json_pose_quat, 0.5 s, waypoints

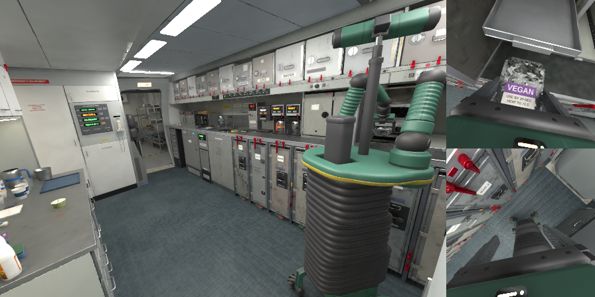R 381 23 1122, 0 0 -100, 0 -100 0, 110. L 482 259 1267, 49 28 -82, 50 -87 0, 96. Base. Camera -912 -817 1557, 15 96 -26, 98 -17 -7
{"right": {"position": [0.381, 0.023, 1.122], "rotation": [0.001, 1.000, 0.000, -0.002], "gripper": 0.110}, "left": {"position": [0.482, 0.259, 1.267], "rotation": [0.076, -0.923, -0.245, -0.288], "gripper": 0.096}, "base": [0.000, 0.000, 0.000]}

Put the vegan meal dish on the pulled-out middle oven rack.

{"right": {"position": [0.381, 0.022, 1.122], "rotation": [0.001, 1.000, 0.000, -0.001]}, "left": {"position": [0.509, 0.264, 1.359], "rotation": [0.078, -0.922, -0.243, -0.292], "gripper": 0.094}, "base": [0.001, 0.000, 0.001]}
